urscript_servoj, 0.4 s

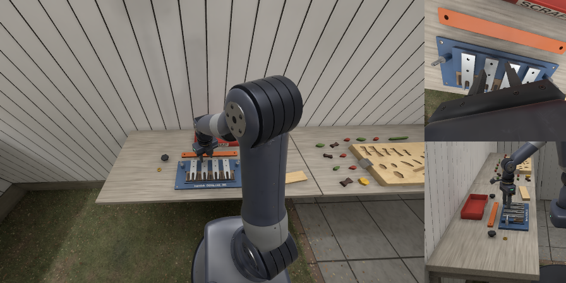R joints -24 31 96 0 53 -6, 437 166 82, 0 -1 -100, 50 -87 1, 44. Torso joints 499. Base. Camera 19 151 673, 66 -3 -75, -4 -100 0
servoj([-0.4174, 0.5380, 1.6815, -0.0080, 0.9200, -0.0980])
rq_move(154)
set_torso([0.499])
set_base([0.000, 0.000, 0.0000])

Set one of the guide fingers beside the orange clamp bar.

servoj([-0.4744, 0.5172, 1.7873, -0.0069, 0.8338, 0.4624])
set_base([0.000, 0.000, -0.0001])
